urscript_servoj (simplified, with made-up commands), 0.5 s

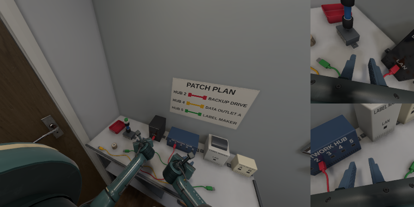R joints 19 -1 -60 81 -36 -86 -96, 472 -17 839, 73 -32 -61, -40 -92 1, 31. L joints 0 6 -14 97 -41 -68 -115, 485 302 840, 58 55 -59, 69 -72 0, 31. Torso joints 488. Base. Camera 111 35 1436, 77 33 -55, 39 -92 0
right: servoj([0.3401, -0.0185, -1.0521, 1.4157, -0.6287, -1.4962, -1.6770])
right: rq_move(184)
left: servoj([0.0066, 0.1128, -0.2389, 1.6863, -0.7128, -1.1914, -2.0037])
left: rq_move(184)
set_torso([0.488])
set_base([0.000, 0.000, 0.0000])

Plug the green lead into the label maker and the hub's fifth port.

right: servoj([0.2650, 0.0205, -1.0104, 1.4790, -0.6925, -1.6321, -1.5818])
right: rq_move(110)
left: servoj([0.0745, -0.0018, -0.1603, 1.5635, -0.9033, -1.4019, -1.7845])
left: rq_move(110)
